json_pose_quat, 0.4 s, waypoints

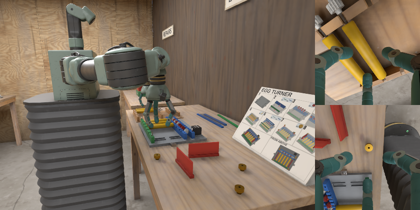R 338 -298 163, 0 0 -100, -85 53 0, 55, tips 0 -36 147, 31 18 147, -31 18 146. L 424 446 77, -1 0 -100, 1 -100 0, 53, tips 0 35 147, 30 -18 147, -30 -17 147. Base. Camera 171 -1009 387, 22 95 -21, 97 -23 -2
{"right": {"position": [0.338, -0.298, 0.163], "rotation": [0.001, 0.486, -0.874, 0.001], "gripper": 0.055, "thumb": [0.000, -0.036, 0.147], "index": [0.031, 0.018, 0.147], "middle": [-0.031, 0.018, 0.146]}, "left": {"position": [0.424, 0.446, 0.077], "rotation": [0.001, -1.000, -0.003, 0.003], "gripper": 0.053, "thumb": [0.000, 0.035, 0.147], "index": [0.030, -0.018, 0.147], "middle": [-0.030, -0.017, 0.147]}, "base": [0.000, 0.000, 0.000]}

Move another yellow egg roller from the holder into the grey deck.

{"right": {"position": [0.338, -0.298, 0.162], "middle": [-0.030, 0.018, 0.146]}, "left": {"position": [0.423, 0.456, 0.033], "rotation": [-0.002, -1.000, -0.004, -0.001], "thumb": [0.000, 0.034, 0.147], "index": [0.030, -0.017, 0.147], "middle": [-0.030, -0.018, 0.147]}}
